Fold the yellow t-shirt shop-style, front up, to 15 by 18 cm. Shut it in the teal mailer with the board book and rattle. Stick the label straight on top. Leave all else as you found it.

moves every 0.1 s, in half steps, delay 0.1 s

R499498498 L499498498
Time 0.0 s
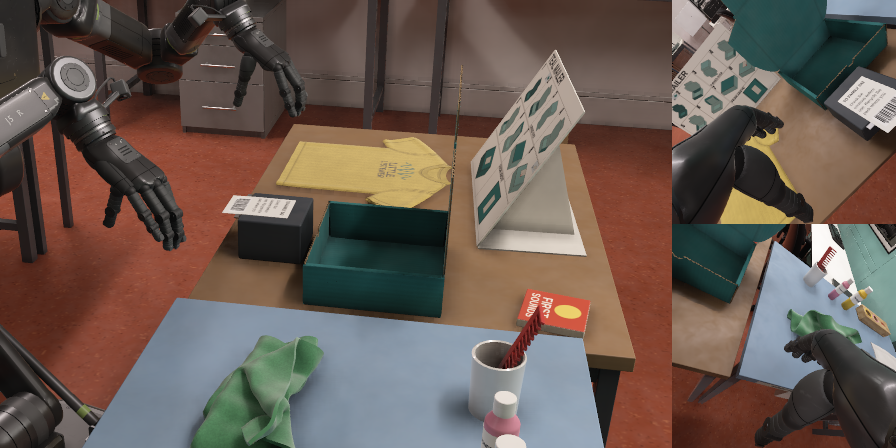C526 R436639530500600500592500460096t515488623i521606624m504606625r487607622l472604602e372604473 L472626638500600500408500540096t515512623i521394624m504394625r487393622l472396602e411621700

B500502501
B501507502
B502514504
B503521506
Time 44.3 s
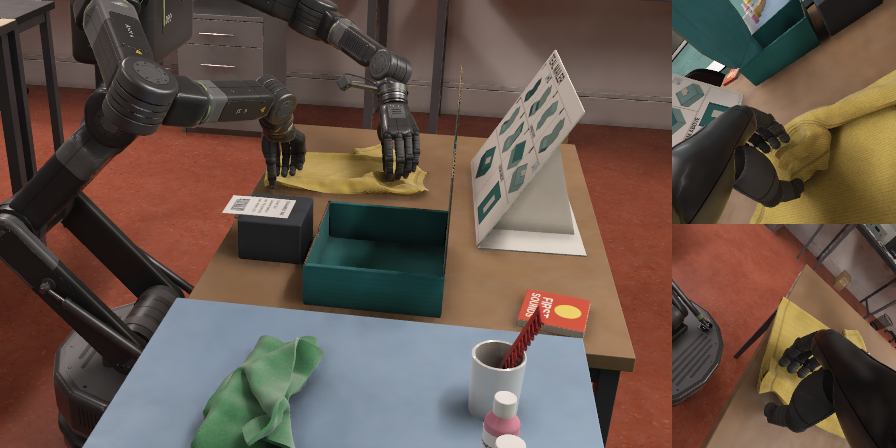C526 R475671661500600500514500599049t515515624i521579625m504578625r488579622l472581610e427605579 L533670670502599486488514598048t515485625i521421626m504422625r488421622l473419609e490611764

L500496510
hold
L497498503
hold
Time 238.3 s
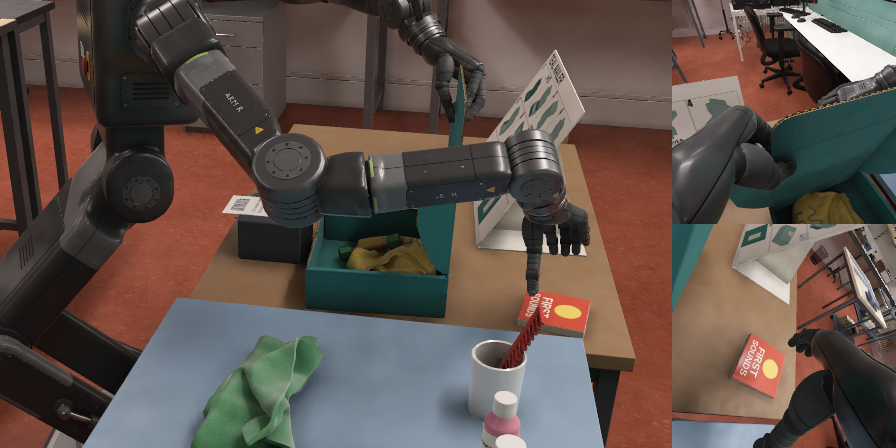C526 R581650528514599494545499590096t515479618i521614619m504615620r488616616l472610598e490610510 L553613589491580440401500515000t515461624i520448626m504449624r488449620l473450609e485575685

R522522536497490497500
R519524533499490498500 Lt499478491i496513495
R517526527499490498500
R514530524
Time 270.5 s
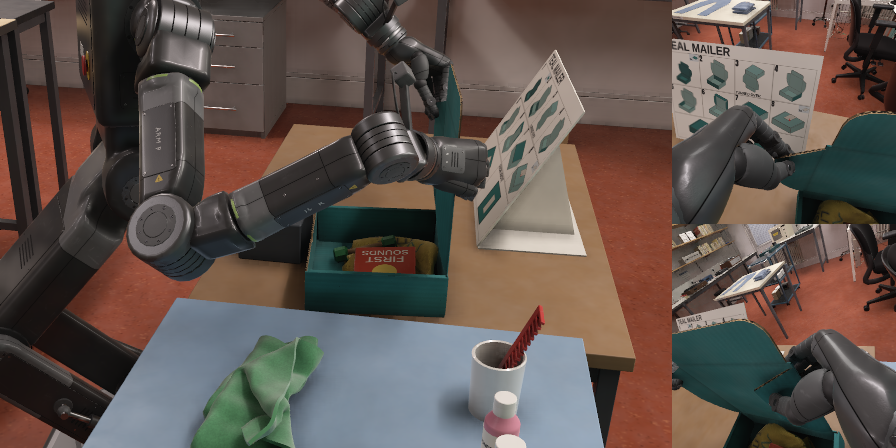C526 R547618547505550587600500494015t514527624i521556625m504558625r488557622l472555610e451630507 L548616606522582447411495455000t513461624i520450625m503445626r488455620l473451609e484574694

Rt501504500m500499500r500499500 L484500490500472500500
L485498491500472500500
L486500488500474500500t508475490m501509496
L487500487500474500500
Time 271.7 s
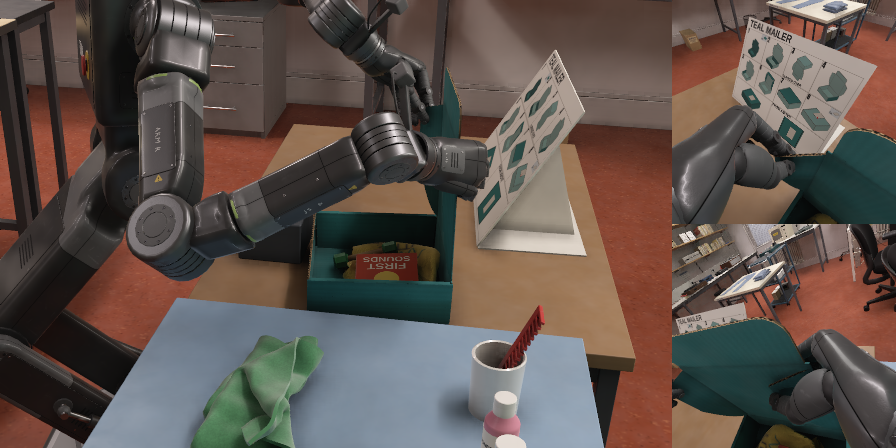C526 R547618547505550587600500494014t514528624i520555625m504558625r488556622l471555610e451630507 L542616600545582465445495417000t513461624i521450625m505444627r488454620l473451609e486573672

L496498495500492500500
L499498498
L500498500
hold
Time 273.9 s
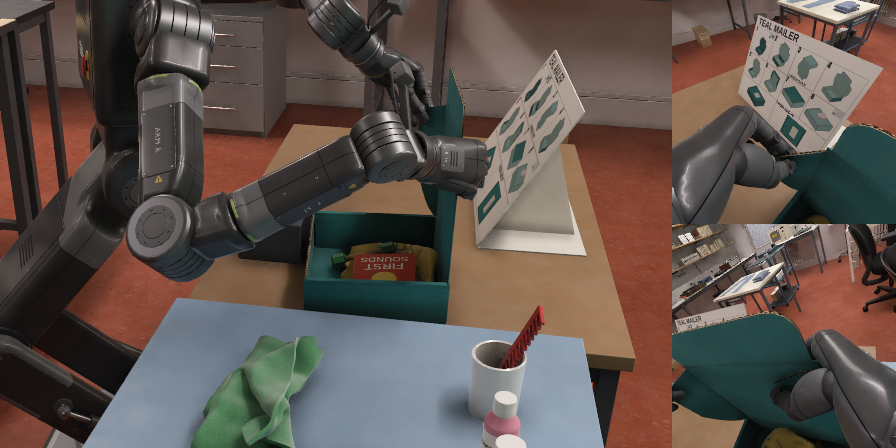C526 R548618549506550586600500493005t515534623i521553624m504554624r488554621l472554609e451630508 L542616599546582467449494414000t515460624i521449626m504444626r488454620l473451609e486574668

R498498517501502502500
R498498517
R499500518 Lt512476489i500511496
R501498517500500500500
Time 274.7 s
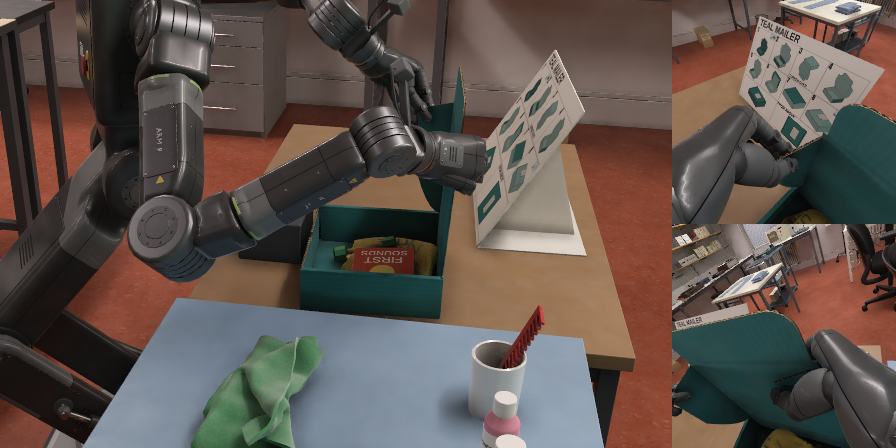C526 R548618552508549587600500491005t515534623i520553625m504554624r488553621l472553609e451631508 L542616599547582467450495414000t518460625i522447626m504447625r488454620l473451609e486574668

R499498518
R500496516500500500500
R498496514 Lt507476489m500504498
hold
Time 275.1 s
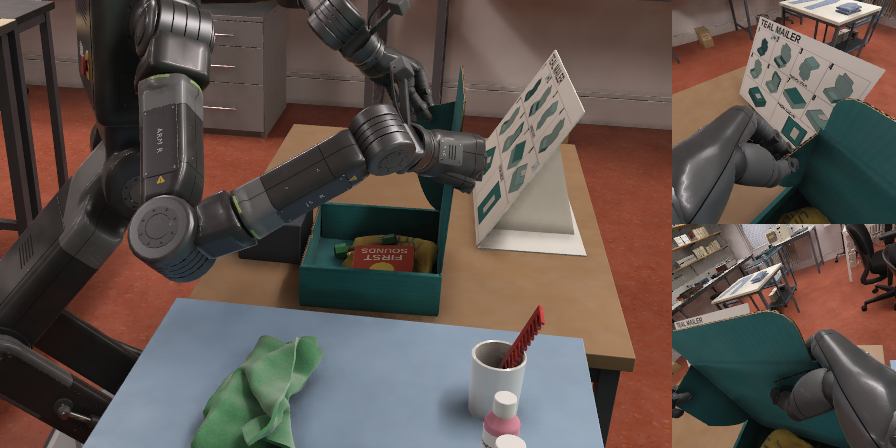C526 R548618554508549587600500490005t515534623i520553625m504554624r488553621l472553609e451631508 L542616599547582468450495414000t519460625i522447626m504449624r488454620l473451609e486574668

hold
Lt505475489m501502499
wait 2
L497500493500504500500t502487495i499507498m500501499
L495502491t501500500i500499500m499500500
L492502491502506499500t500501500m499499500r500499500l500499500
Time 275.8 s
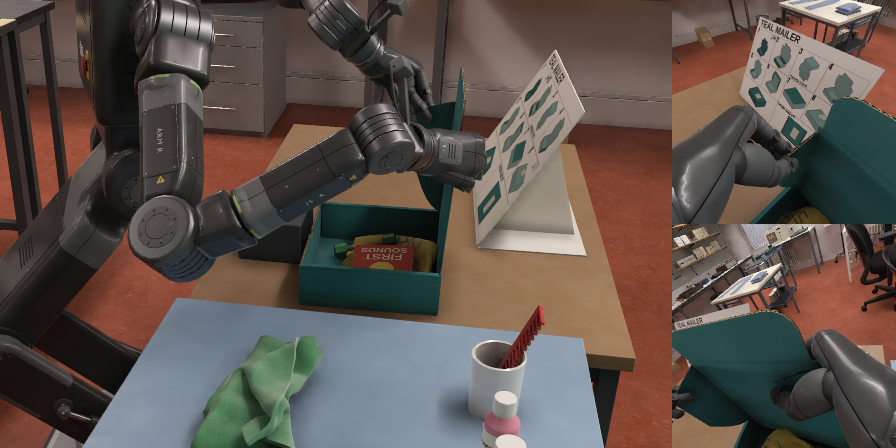C526 R548617554508549587600500490005t515534623i520553625m504554624r488553621l472553609e451631508 L542616599547582468449495414000t519460625i522445627m504449624r488454620l473451609e486574668

L492504491502508499500t500502500i500499500m500499500r500498500l500498500
L492504491502510499500t500502499i500498500m500497500r500497500l500497500
L494506489502510499500t500502499i500497500m500497500r500496500l500496500
L494506489502508499500t498507499i500489499m500491500r500486501l499488500
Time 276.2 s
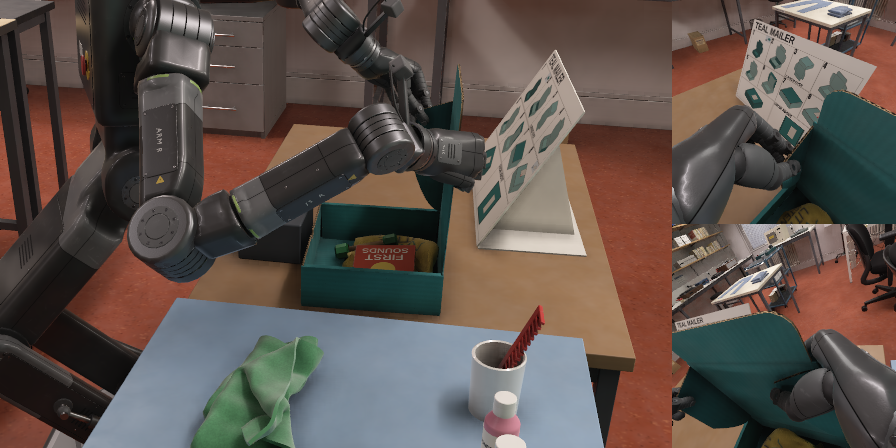C526 R548617554508549587600500490005t515534624i520553625m504554624r488553621l472553609e451631508 L541616597547582467446497416003t520464625i522444627m504447624r488452620l473448609e486574668

Rt500521492r500499500 L491506489502508499500t496514500i500485497m500486501r500482501l500485500e501514492
L491504489503510497500t496517500i500478495m500483501r499480501l498482501e501518494
L492502491503510497500t497510500i499480495l500487500e501518494
L494500492503510497500i499486496r500492500l500491500
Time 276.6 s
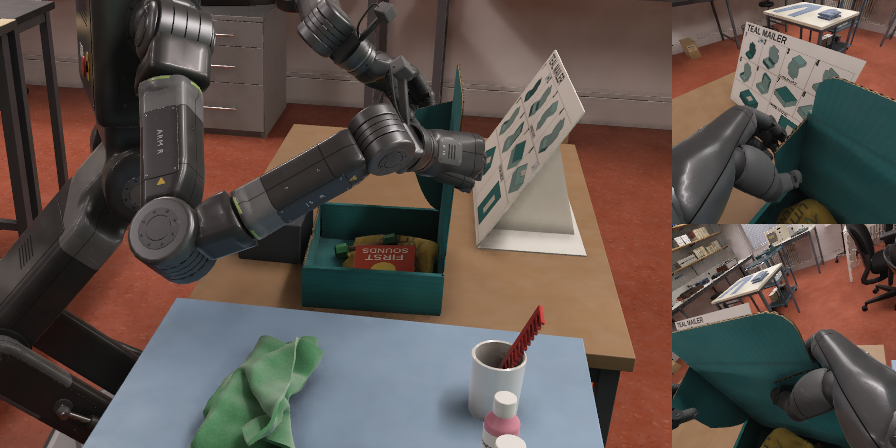C526 R548618555508549587600500491005t515534624i520553625m504554624r488554621l472553609e451631508 L539617595546582466441500419035t516478625i522425624m503431625r488433621l472431609e486576668

Ri499486494r500497499 L492500493503512497500i499497500m501499500
L492500493503514495500t500499500i500508503r500498500
L492500493503512495500i500511504e500512500
L494500492505512496500i500510502e500518500
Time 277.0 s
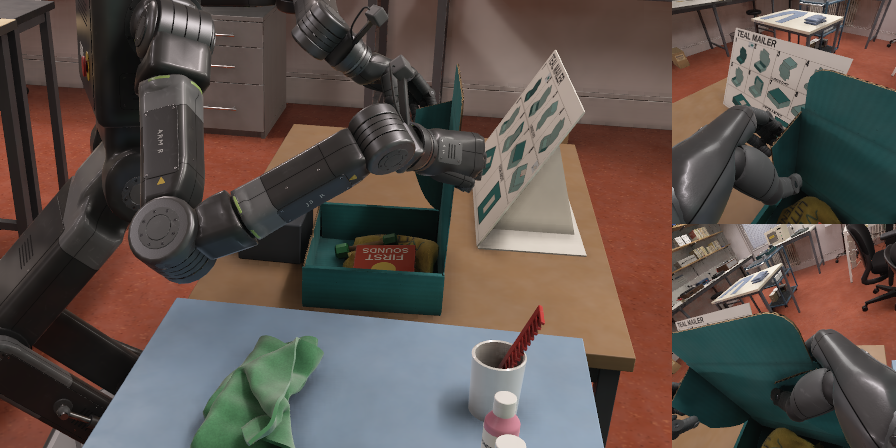C526 R548618555508549587600500491005t514534623i518553625m504554624r488553621l471553609e451631508 L538618594546582465435504424042t515479624i521419624m504426625r488427621l473425609e486577669

L492500491503514497500i500511501e500518500
L494502489505514496500i501511500
L494502489505514496500i501512499
L494504489503514495500i501511498
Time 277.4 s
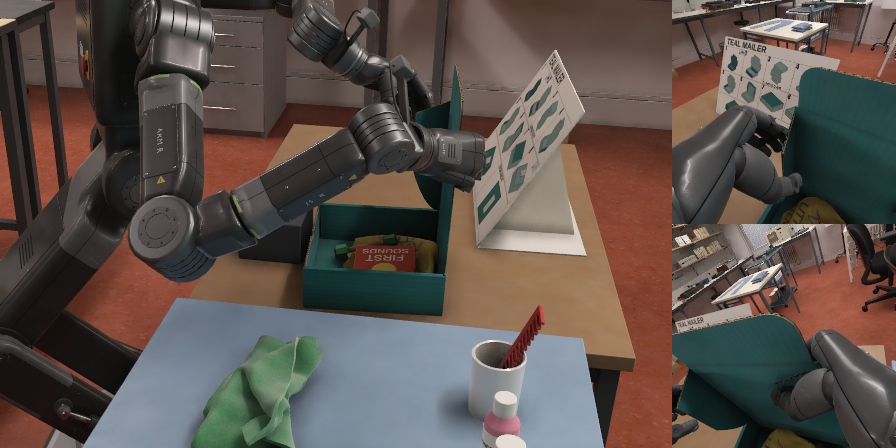C526 R548617555508549587600500491005t514534623i518553625m504554624r488553621l471553609e451631508 L537618593545582464429508430039t515479624i521423626m504427625r487427621l473425609e486579670

L497502490503512495500i500512498e500514500
L497500490503512495500i501511498e500520497
L497500490503512495500e500520500
L498500491505514493500i501506499e500516503
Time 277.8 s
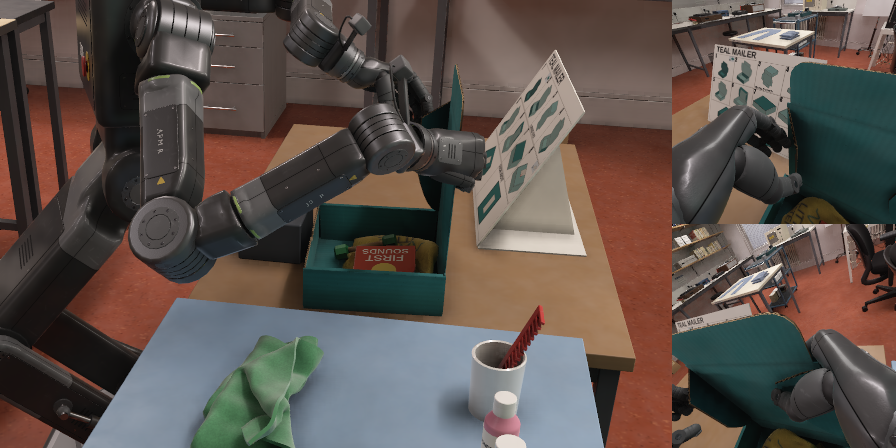C526 R548618555508549587600500491005t514534623i518553625m504554624r488553621l471553609e451631508 L537618590545581463423514437034t515479624i521432625m504427625r487427621l473425609e486582671

L499500493505512493500i500503499e498516501
L501502494503512495500i500501500
L501502494503510495500i500499500e498516501
L501500494502508496500i501497501
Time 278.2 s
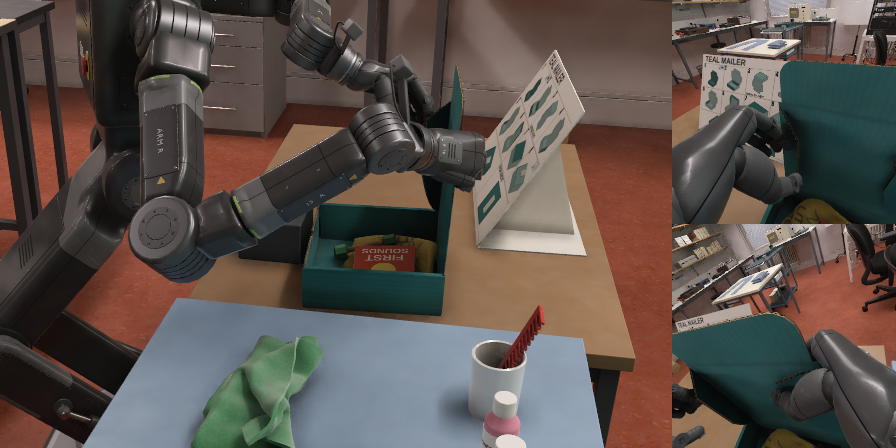C526 R548617555508549587600500491005t514534623i518553625m504554624r488553621l471553609e451631508 L537619589545580462420518443033t515479624i521435624m504427625r487427621l473425609e486584672

L500500497502506496500i501496501
Ri502486493m500496499l500499500 Li501496501
Li500495501
L500498500
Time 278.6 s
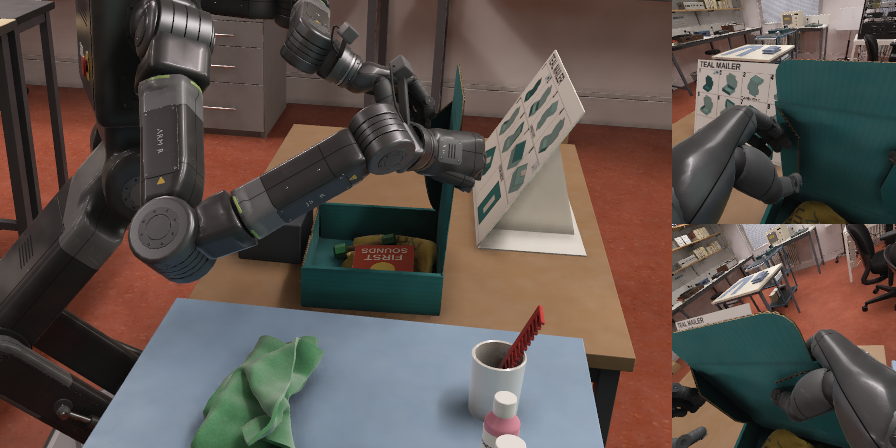C526 R548618555508549587600500491005t515534624i521553625m504554624r488553621l471553609e451631508 L537619588546580461418521446034t515478624i521431625m504427625r487427621l473425609e486585672

Ri498488495l499499500 Li500495501
hold
R500498503500500500500
Li500498500
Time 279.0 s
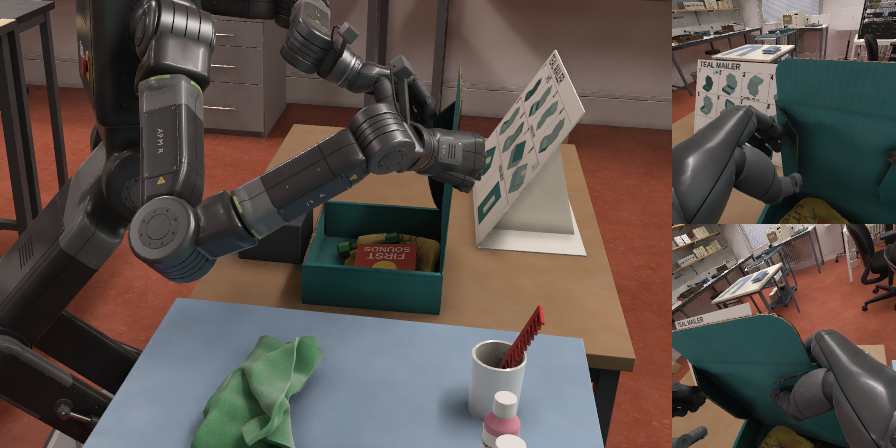C526 R548618555508549587600500491005t515533624i522553625m504553624r488553621l471552609e451631508 L537619588546580461418521446036t515478624i521427626m504427625r487427621l473425609e486585672

Ri498486494l501500500
hold
hold
R497496503l501499500 L500498503500502500500i501499500
L499500506499506498500
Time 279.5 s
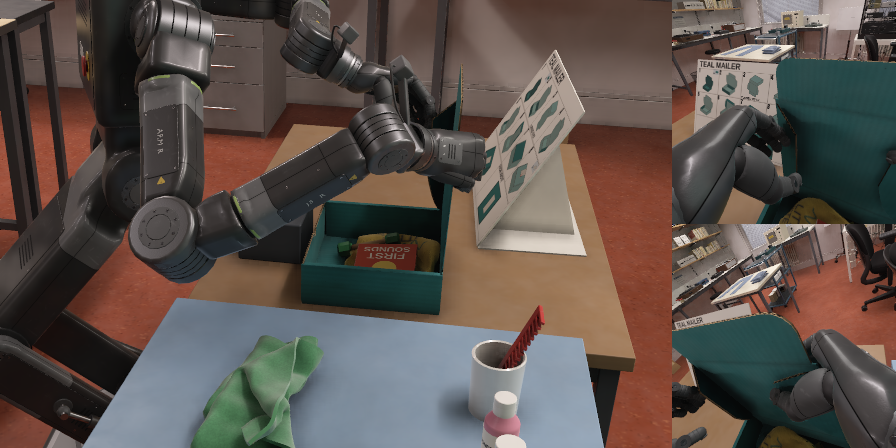C526 R548618555508549587600500490005t515533624i523553625m504553624r488553621l471553609e451631508 L537619588546580461418521446036t515478624i521427626m504427625r487427621l473425609e486585672

L499500508497508497500
L499502511497512497500i501500500e499518524
L498502510495514497500e497524528
L499502511495514497500e497524531
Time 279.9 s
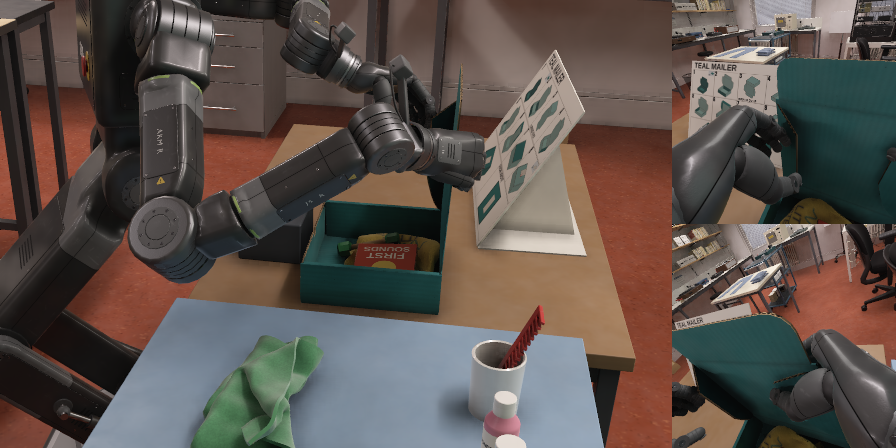C526 R548618555508549587600500490005t515533624i523553625m504553624r488553621l472552610e451631508 L537619589545579457415522451036t515478624i521427625m504427625r487427621l473425609e486588678

R500498503 L499502511496514495500e495522529
L499502511496516495500e497516531
L499502511496516495500i500499500e497508531
Rt499519493i497487494l501500499 L497502513496516495500e495506529
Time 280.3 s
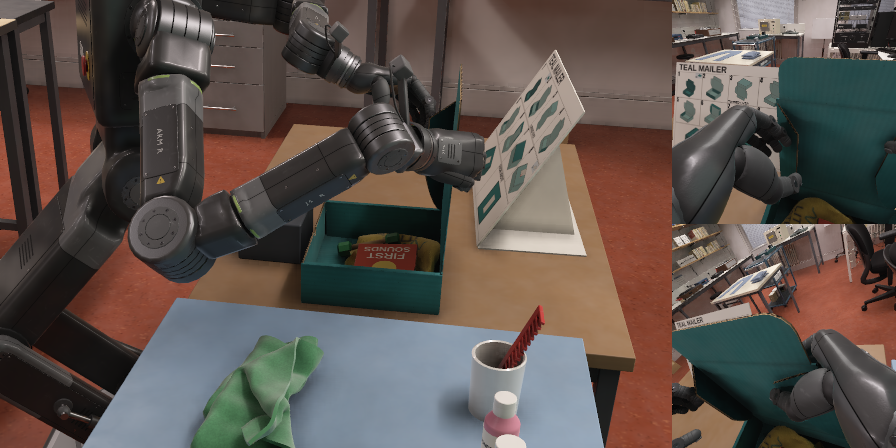C526 R548618555508549587600500490005t515533624i523553625m504553624r488553621l472552610e451631508 L536619591543576451412523459036t515478624i522428625m504427625r487427621l473425609e485591683

Rt498516495i497489495m500498499 L498502510495514497500e494506531
R497498503499500498500t498514496 L498502510493514495500e494506531
R497498503 L498502510493514495500i500499500
Rt500517494 L496500511495516497500
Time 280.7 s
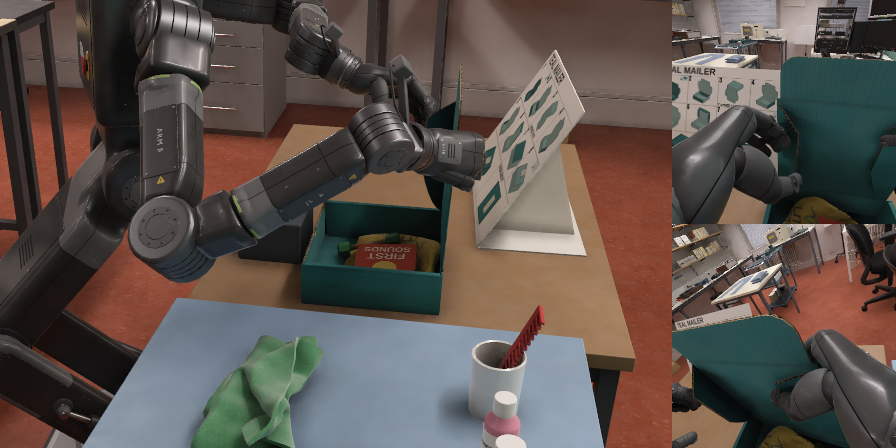C526 R548618555509549586600500490006t514533624i520553625m504553624r488553621l473552609e451631508 L536620593540573444409525467036t515478624i521428625m504427625r487427621l473425609e484592690

Rt500515495i501490496r500499500 L499500511495516497500
R497498503499500498500 L499500511495516497500
L498500510493514495500
R495498504t500516495r500498499 L496500511493514495500i500499501
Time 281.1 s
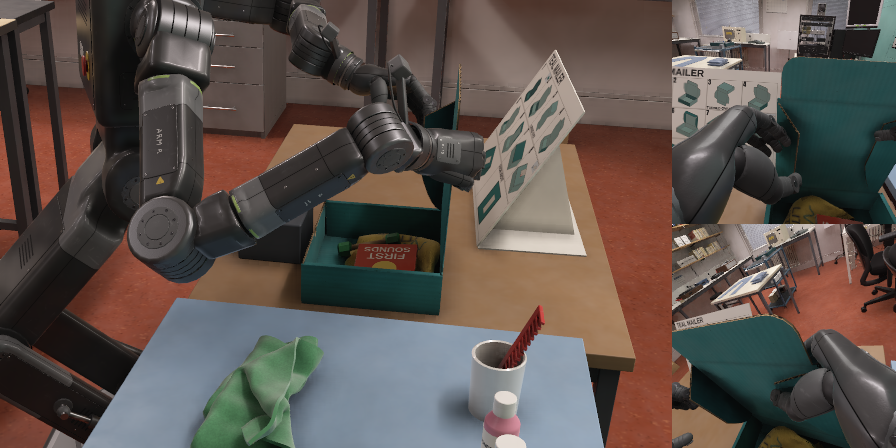C526 R548618555509550586599499490006t514533624i521553625m504553624r488553622l473552609e450632508 L535620594535570437406526477036t515478624i521428625m504427625r487427621l473425609e482594697

R495498504500498497500t500519493i498488494m501497498r500497499 L496502511495514497500
Rt500521492i498487494 L498500510495516497500
R495496504500500497500t499515495i499490496m500498499r500498499 L498502510493516495500i500499500
R494498502500500497500 L496502511493514495500
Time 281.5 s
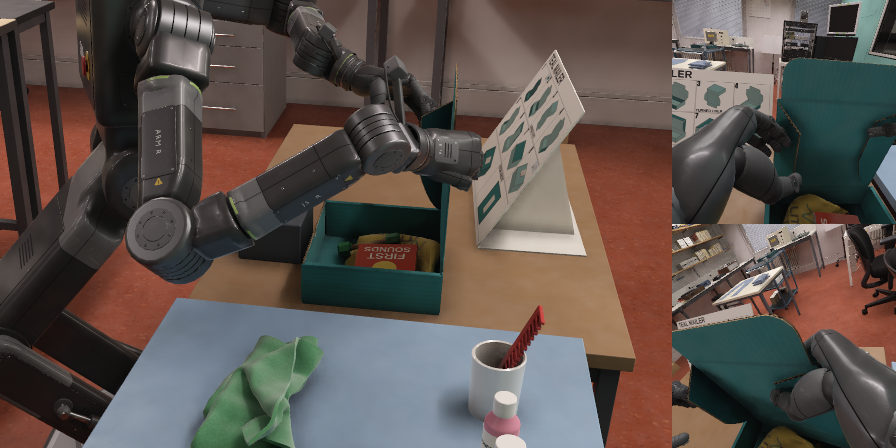C526 R547618555509550586600497491005t514533624i520553624m504553624r487552621l473552609e450632509 L535621596529566430405529487036t515478624i521427626m504427625r487427621l473425609e479596704

R494498502499500496500t500514495 L493502511492514496500e491504520
R493498503498500494500 L493502511492514496500e489504522
R491498502498500494500 L495502509493514495500e489508519
R490498503501500494500t500516495i499489495r501498499 L495502509493514495500i500501500e488512520
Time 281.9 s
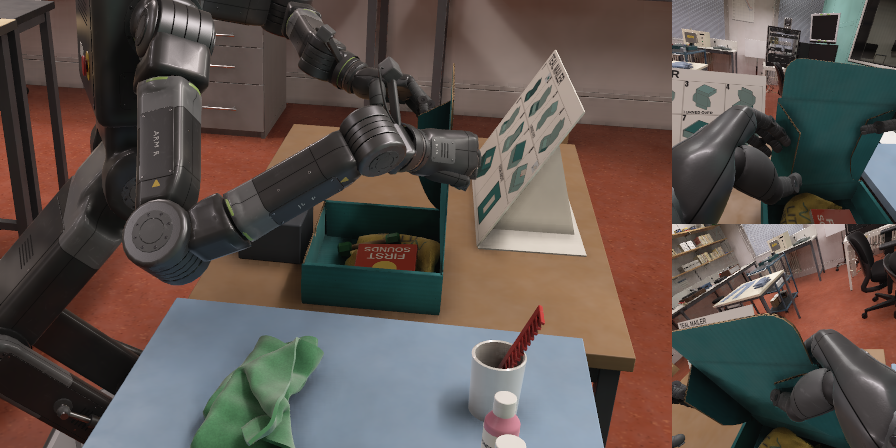C526 R547618555511550586599495490006t514533624i521553625m504553624r487553621l473552609e448633510 L534621597525562425405531494036t515478624i521427626m504427625r487427621l473425609e477597708

R488498504501498494500t500518494i499488495m501497499 L493504511493514498500e488514520
R488496504499498496500t500521492i499487493m501497498 L492504512493514498500e487514518
R485498504498500491500t499515495i500490495m500498499r500499500 L489504512493514498500i501500500
R483498504498500488500i500490496 L486506511493512498500
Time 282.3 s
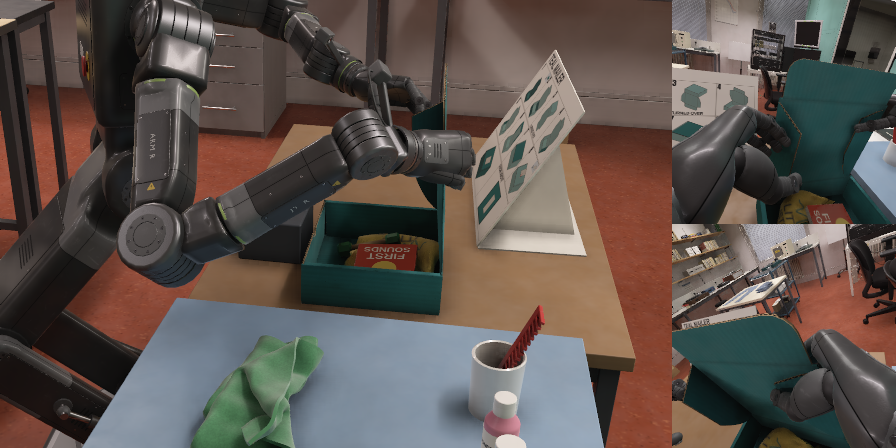C526 R544618556513550586599490491005t514533624i520552624m504553624r488552621l473552609e445636512 L532622599518557420406533503036t515478624i521428625m504427625r487427621l473425609e473601713

R477500503499500486500 L482508509494512499500
R474500506497500484500t500517494i499488495r500498499 L479510509497512500500
R472502507497500484500t500519493i499486494m501497498r501497499 L478510508498508501500i500499500
R474502506497498484500t500521492i499485493m501496498 L479510506498504504500
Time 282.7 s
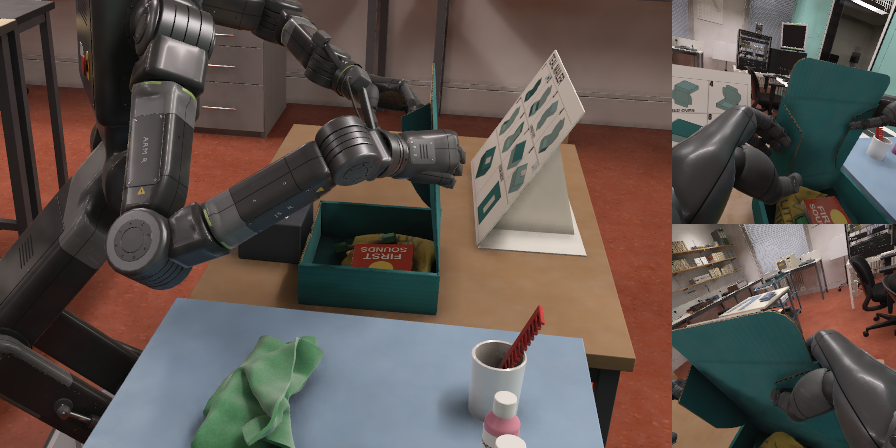C526 R540618556519549585597480490005t515533624i520553625m504553624r488552621l473552609e439640516 L528624601511555417407534510036t515478624i522428625m504427625r487427621l473425609e471603717

R475504504497498484500 L478510505498502504500
R475504504497498484500t500523492i499484493m500495499r500498499 L480510503500502503500
R475506504497500484500 L480510503501500504500
R477508506497500484500 L481510502501500504500
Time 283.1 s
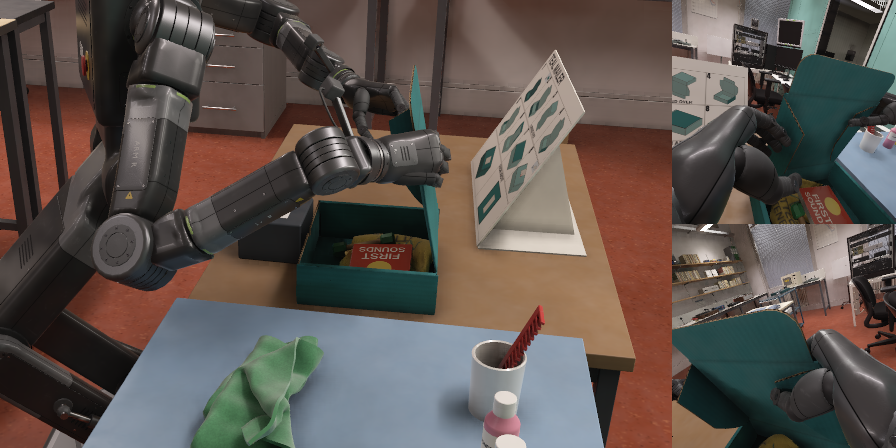C526 R536619556524548584595470491005t515534624i520553625m504553624r488552621l473552609e434643521 L524626602509554416406532511036t515478624i521428625m504427625r487427621l473425609e469605718

R478510505499498486500 L481510502499500506500i499499500
R480510503499498486500i502483492m501495497r500497499 L484512503501500504500
R484510505498500488500 L487510503501500504500
R488508504498500491500 L490508503
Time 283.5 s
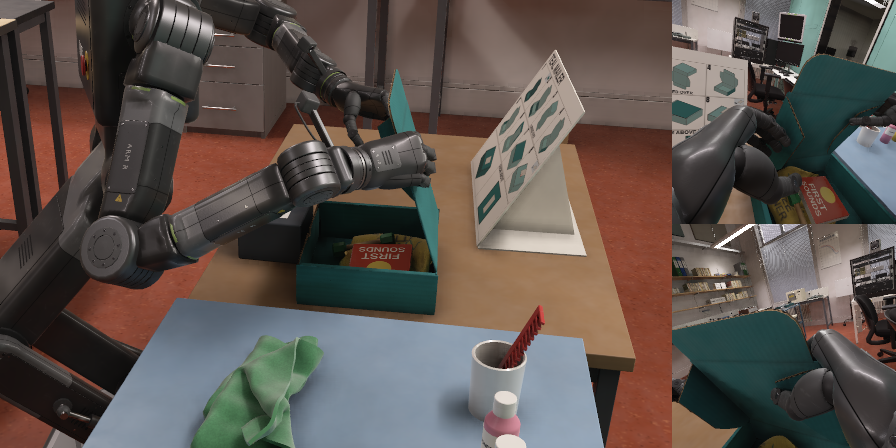C526 R531620557529546584591459491004t514534624i518553625m504553625r488552621l473552609e429647527 L520629602507555417405529511036t515478624i521427625m504427625r487427621l473425609e468606719

R493504503499498496500 L494504502i500500501
R497502505
Li501500500
hold
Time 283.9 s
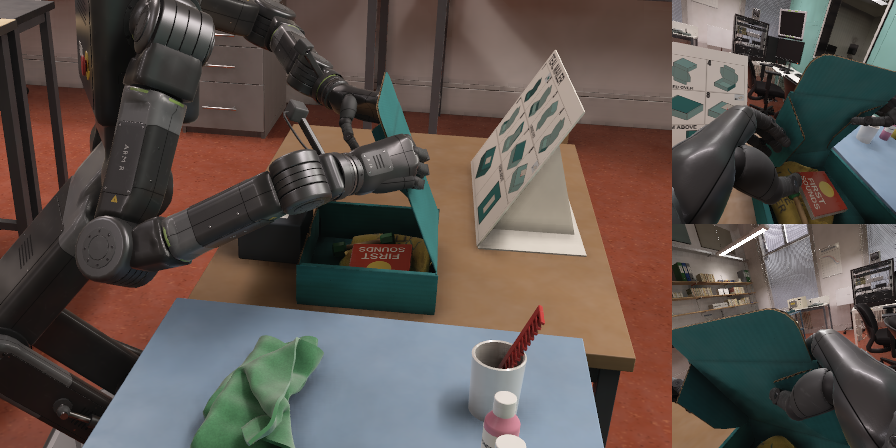C526 R529621557531545584589455491004t516533624i523553625m505553624r487552621l473552609e426648531 L519630602507555417405528511036t515478624i520428626m504427625r487427621l473425609e467607719

Li501499500
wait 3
L501498502
hold
hold
Li500498500
R498502504500498497500 L497500503
R495504504498498494500 L495500504500500503500
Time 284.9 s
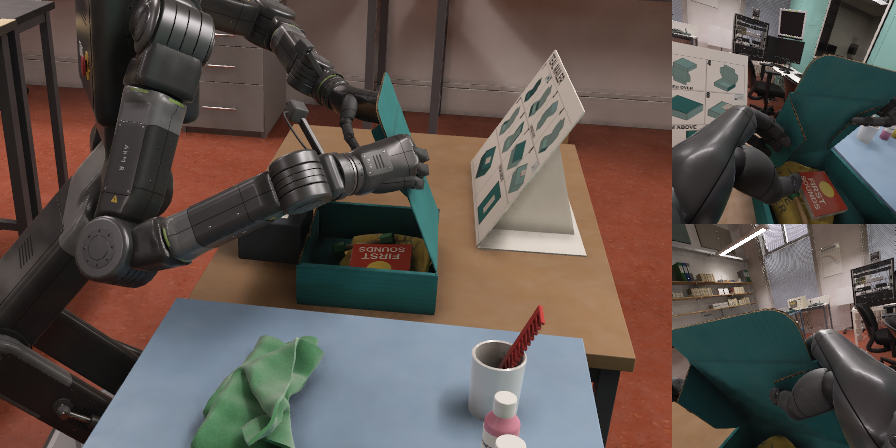C526 R529621557531545584589455491004t516533624i523553625m505553624r487552621l473552609e426648531 L519630602507555417405528511036t515478624i521428625m504427625r487427621l473425609e467607719

R491506505498500491500 L491502505e501490504
R489506506498500491500 L489504506e501492504
R487508506498500488500t497523491i497483492r501497499 L488506504501502502500e498500504
R487510506497498487500 L488506504e495504504
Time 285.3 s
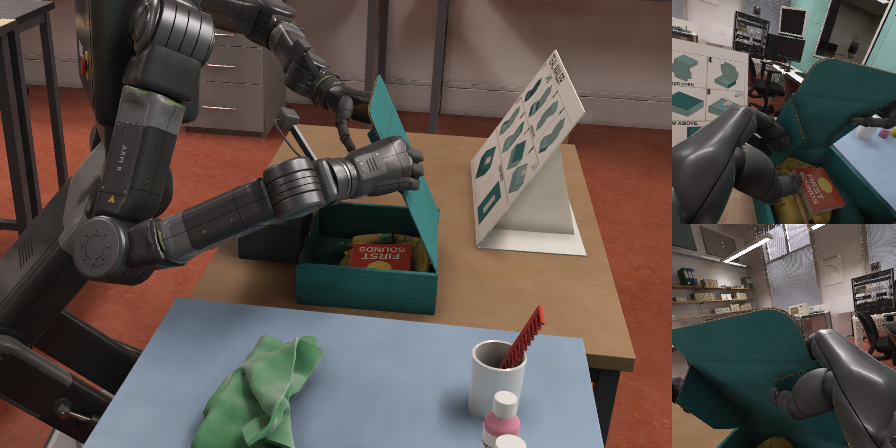C526 R527622557534544583586449492004t516533624i523553625m505553624r487551621l473552609e424650534 L517631603506555417404526511036t515478624i521427625m504427625r487427621l473425609e467606720

R487512506497498487500 L490508503500502503500
R488512504498500488500 L490512503500500503500i501500500
R490514503498500488500 L491514502500500503500
R491514505497500487500 L493514501
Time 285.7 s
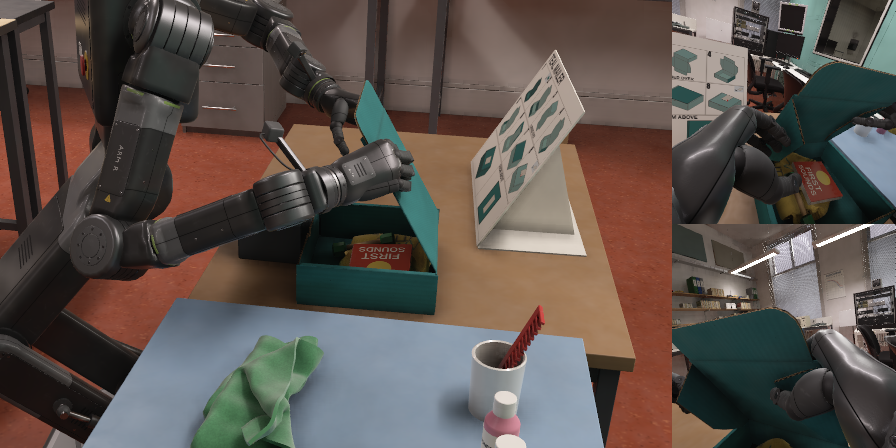C526 R524623558538541583581441492004t515534624i520553625m505553624r488551621l473552609e422652540 L514633603504555417404525511036t515478624i521427625m504427625r487427621l473425609e466607721

R493516503497498487500 L494514502500500503500
R493516503498498488500 L494516502
R495518504498500488500 L496516501
R494516505497500487500 L496514501501500502500i499500500
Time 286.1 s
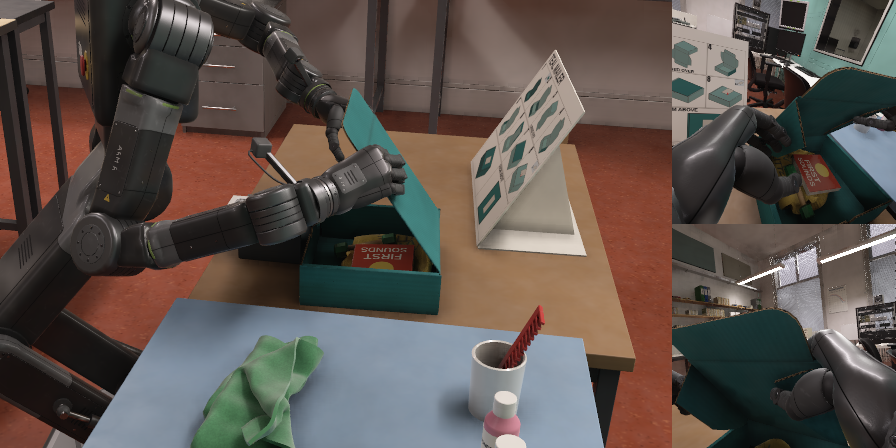C526 R522626558541538583575434493004t515534624i519553625m505553624r488551622l473552609e420654546 L512636603504555417403523511036t515478624i522428625m504427625r487427621l473425609e465610721

R494518505497500487500 L497514503501500504500
R493516503498500488500 L495514504
R495516504498500488500 L497516503i500499500
R495516504498500488500 L497516503500500503500
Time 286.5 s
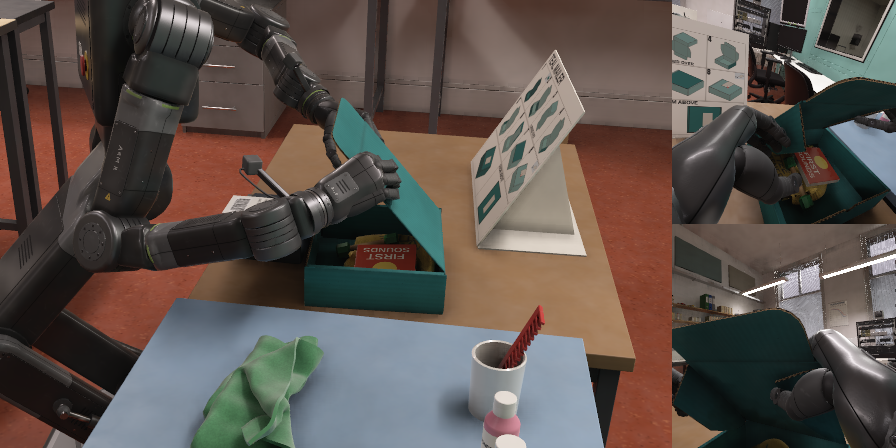C526 R520628558545535582568427493004t515534624i519553625m505553624r488552622l473552609e419655552 L511639603503556417403522511036t515478624i521428625m504427625r487427621l473425609e464612721

R495516504497500487500 L500516503
R495516504497498487500 L500516503500500503500
R497518503498498488500 L501516502
R498518504498500488500 L501516502501500504500
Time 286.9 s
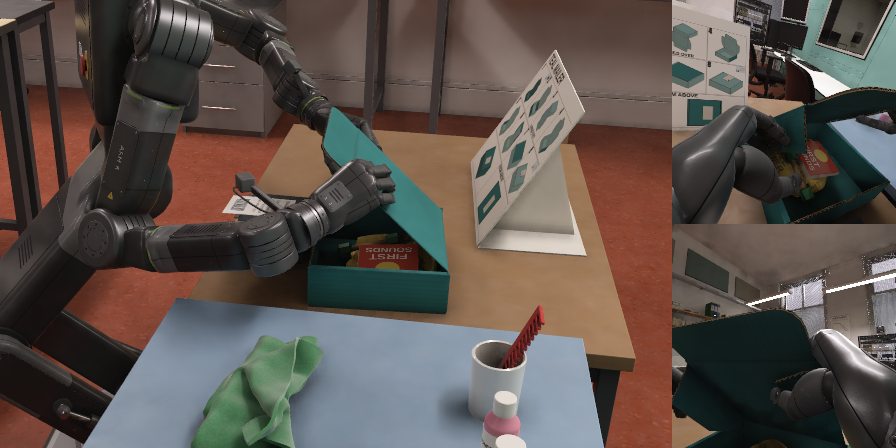C526 R518631558548531582561421495004t515534624i519553625m505553624r488552622l473552609e419656557 L510643603502556417403520511036t515478624i521428625m504427625r487427621l473425609e463614721

R498516504498500488500e502502512 L501514502
R500516503497500490500e497500500 L501512502
R501514502497500493500e495498494 L503510500501502502500
R501510502498500494500e494498492 L503508500
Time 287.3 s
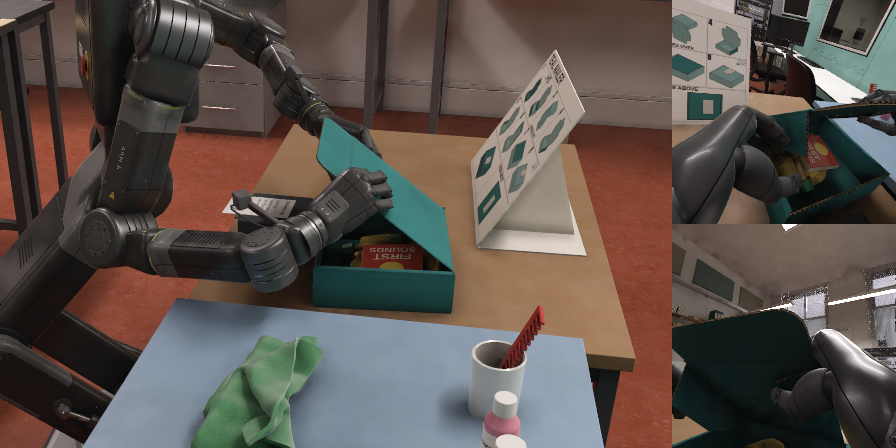C526 R518634559550528582554416495004t514534624i519553625m505553624r488552622l473552609e419657559 L510646603501556417402518511036t515478624i521428625m504427625r487427621l473425609e462615720

Re495498494
Li501498501
hold
Rt499521492m499495498r501495498
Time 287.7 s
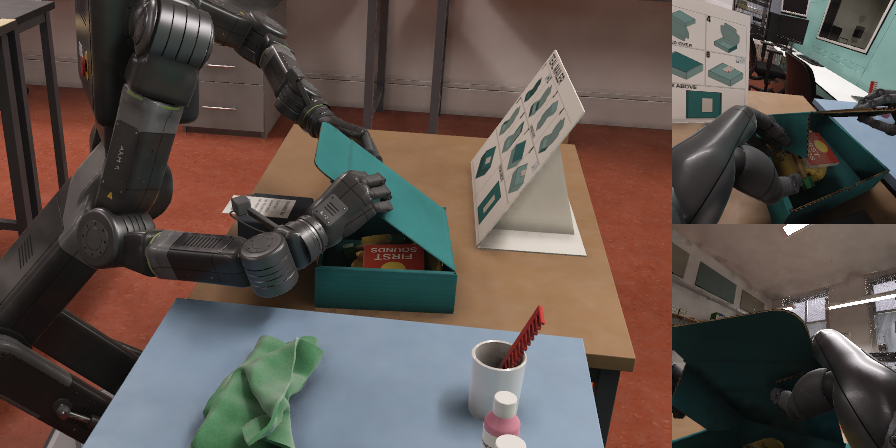C526 R517635558551527582552415496004t514534624i519553625m505553624r488552622l473552609e419656558 L511646603500557418402518512036t515478624i521428625m504427625r487427621l473425609e463615720

hold
L503498503t500503500i500495500m500497500r500497500l500497500
L503496513t500509500i500488500m500492500r500491500l500493500
L505490522501500502500t500514500i500481499m500486500r500486500l500487500e501476517
L505484532504500502500t500517500i500475498m500483500r500484500l500487499e504458525
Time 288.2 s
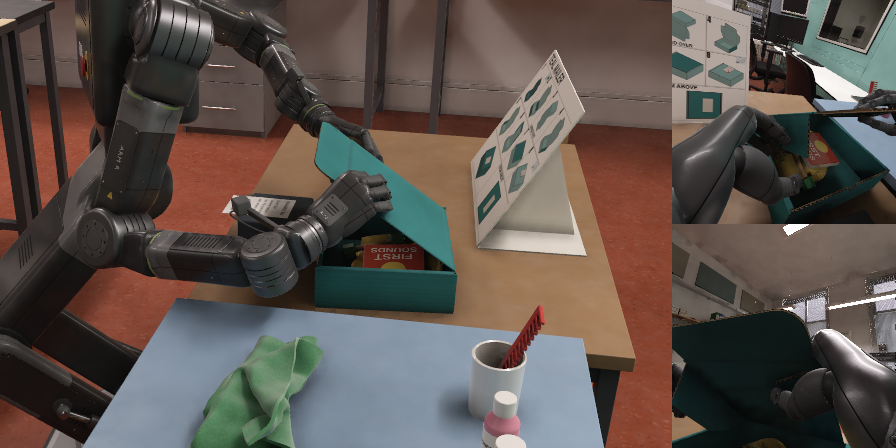C526 R517635558551527582552415496004t514534624i519553625m503553624r488552622l473552609e419656558 L511646605500557418402518512047t515483624i521421626m504422625r487422621l473420609e462613722

L508476535507500499500t500515500i500477497m500486500r500486500l500489498
L507464538512502498500i500493500
L505454535516502497500i500504501
L506444526519502498500l500498499
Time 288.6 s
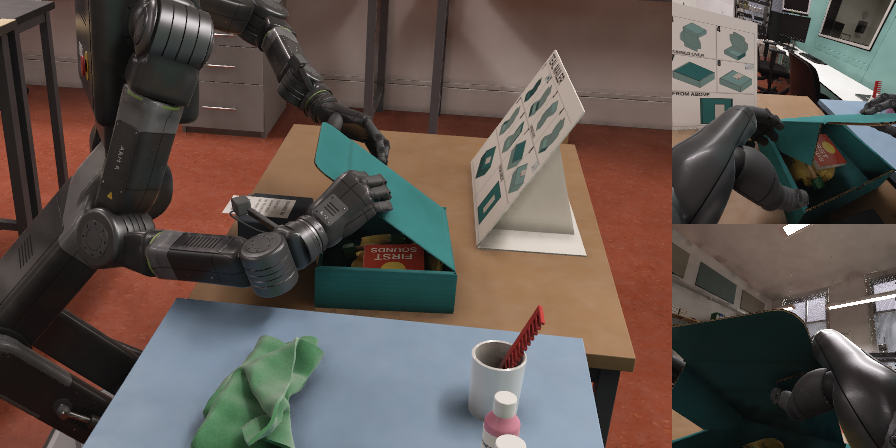C526 R517635558551527582552415496004t514534624i519553625m503553624r488552622l473552609e419656558 L512641611500561421402517513082t515499625i521398624m504407625r487406622l473407608e463604726

L504442517519500498500i500505501
L503440507519500498500l500499500e522392490
L504438499519500498500l500500501e522386480
L508436494520502497500
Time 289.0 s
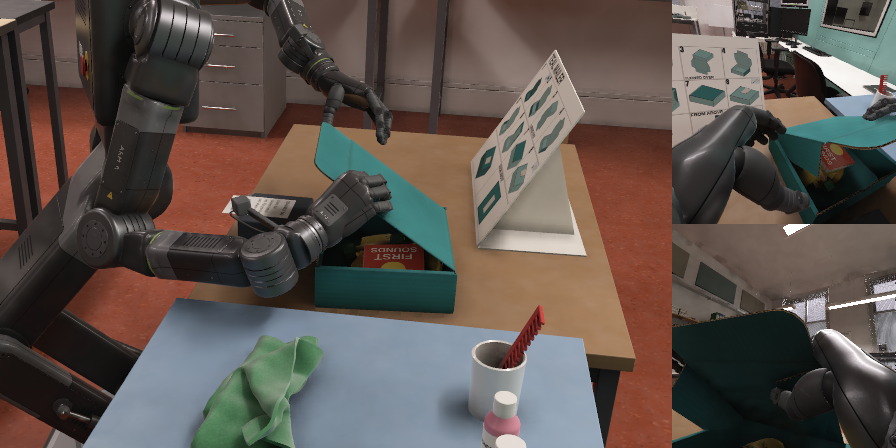C526 R517635559551527582552415496004t514534624i519553625m503553624r488552622l473552609e419656558 L512628615501572430403517516080t515501624i521406626m504406625r487405622l473405607e469578726

L509440492520502497500l500499500
L510444490520500497500
L510452487522500495500
L510458474522500495500e505406439
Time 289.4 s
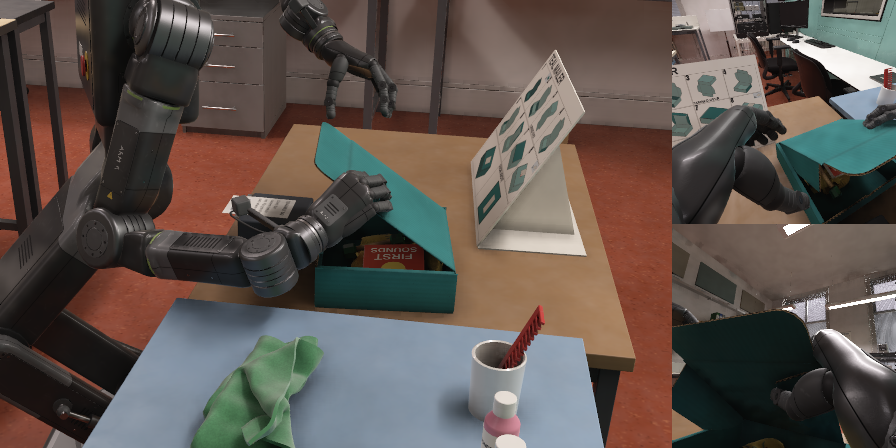C526 R517635559551527582552415496004t514534624i519553625m503553624r488552622l473552609e419656558 L514618614502580440403517519080t515501624i521406626m504406625r487405622l473405607e470562720

L507464461522502495500e505412424
L506468447523502494500
L504476441523502494500
L505484439519502495500
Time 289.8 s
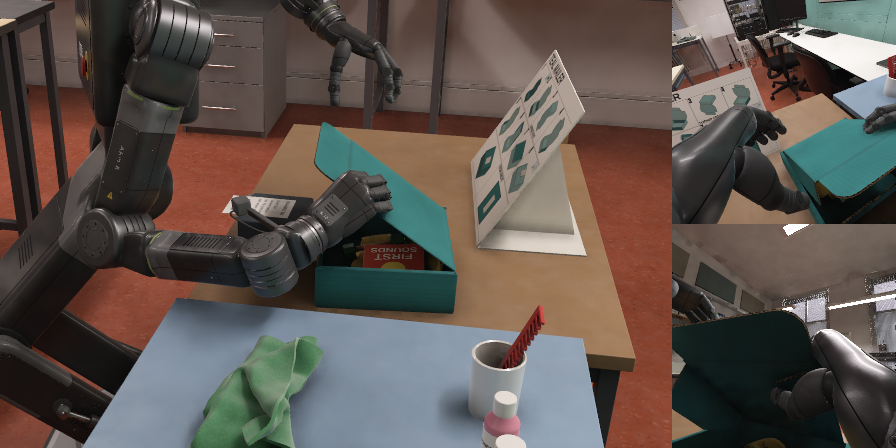C526 R517635559551527582552415496004t514534624i519553625m503553624r488552622l473552609e419656558 L515611606505589454404517522080t515501624i521406626m504406625r487405622l473406607e472543705

L505494442516500495500e513482423
L505500442513500494500e520506435
L505504442512502496500e525524442
L505508445510502497500e524532447
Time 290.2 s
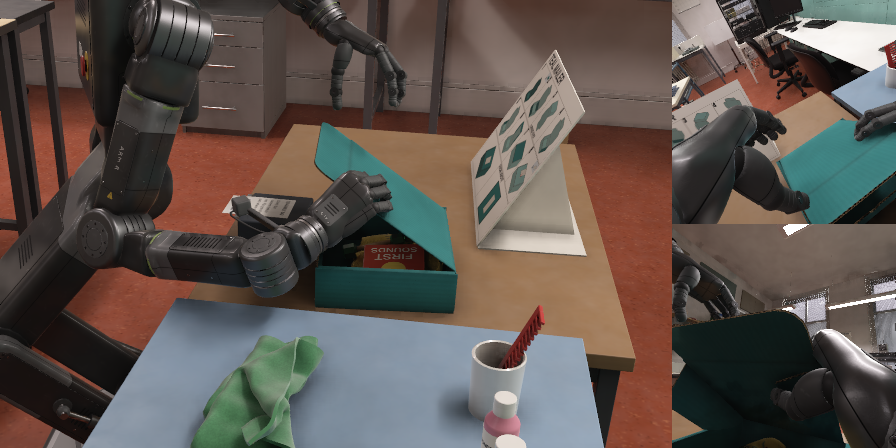C526 R517635558551527582552415496004t514534624i519553625m503553624r488552622l473552609e419656558 L516609594508594466405518525080t515501624i521406626m504406625r487405622l473406607e474539689

L501512448510502497500e523536448
L496516454509500495500e522542454
L494518461507500497500e519540459
L493518472505500496500e513532469
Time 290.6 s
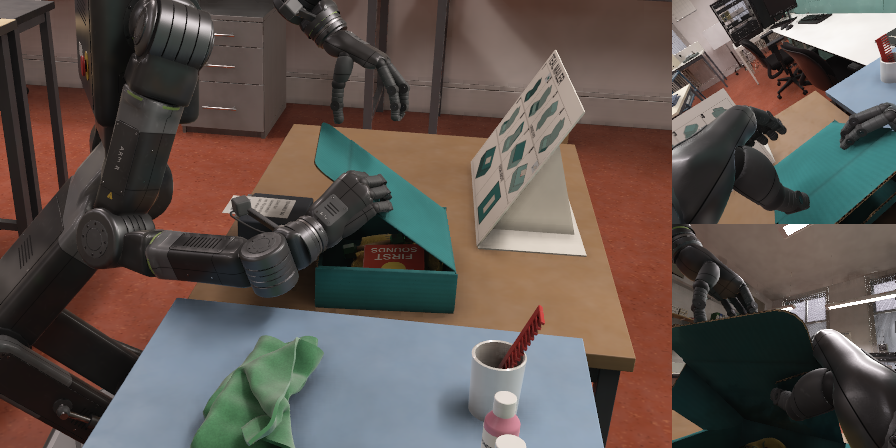C526 R517635558551527582552415496004t514534624i519553625m503553624r488552622l473552609e419656558 L516612583510596473406518528080t515501624i521406626m504406625r487405622l473406607e479546678

L493516482503500497500e510526477
L497508493e506516488
Le503510495
L503498503
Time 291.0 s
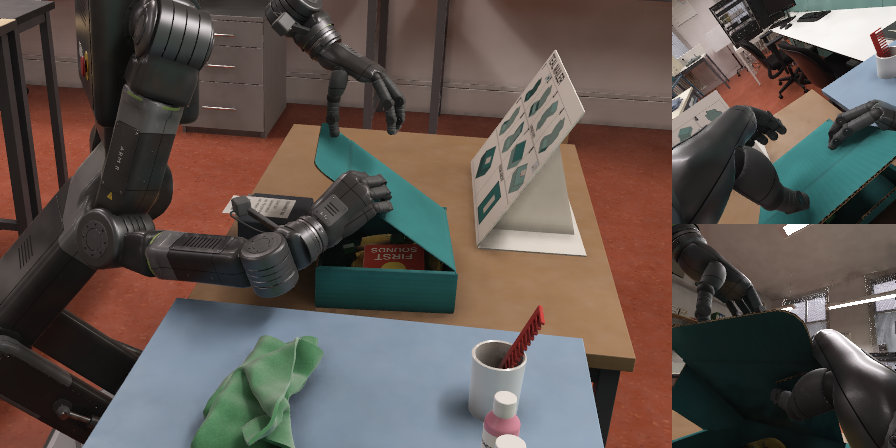C526 R517635558551527582552415496004t514534624i519552625m503553624r488552622l473552609e418656558 L515615578511596476406518528080t515501624i521406626m504406625r487405622l473406607e481551673

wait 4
L503500503
hold
L503500503
hold
hold
L500502503
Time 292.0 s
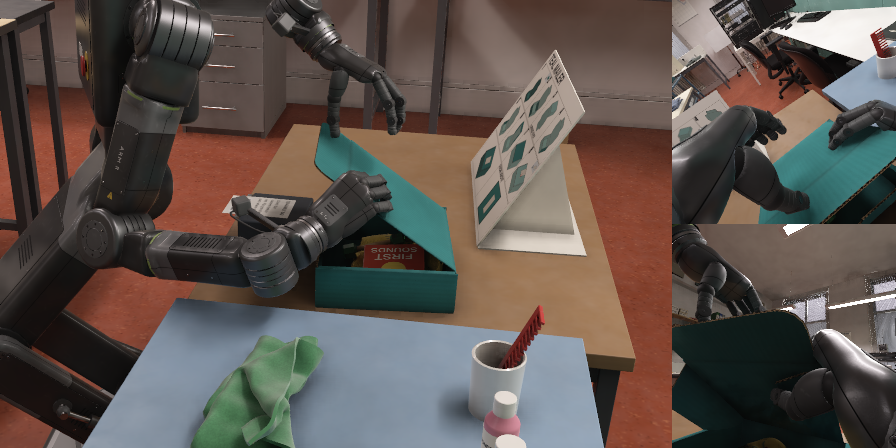C526 R517635558551527582552415496004t514534624i519552625m503553624r488552622l473552609e419656558 L515615578512596476406518528080t515501624i521406626m504406625r487405622l473406607e481552674

L497504503e506516501
L494506502e508526501
L494508502e508526504
L493510503e507524502
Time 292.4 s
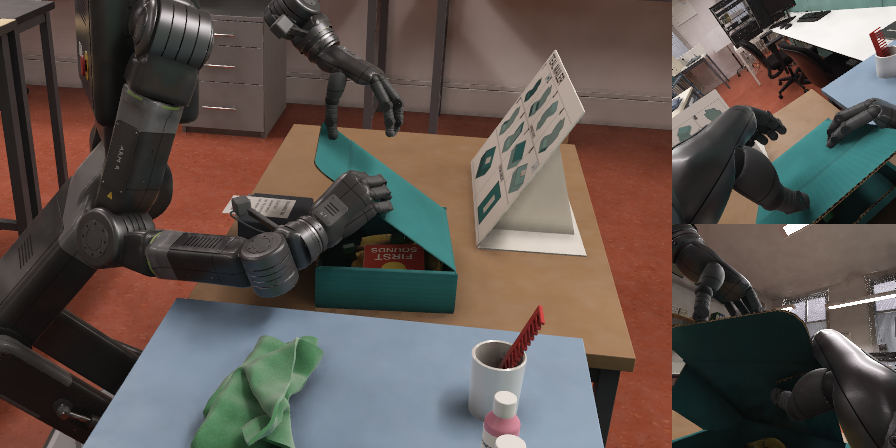C526 R517635558551527582552415496004t514534624i519552625m503553624r488552622l473552609e419656558 L514616578512596476406518528080t515501624i521406626m504406625r487405622l473406607e482555674

L493510503501500502500e506522498
R503500503 L491512502e507526502
L491512502501500502500e507528499
Rt499520493i500486494m501497499 L491514505501500504500e506528498
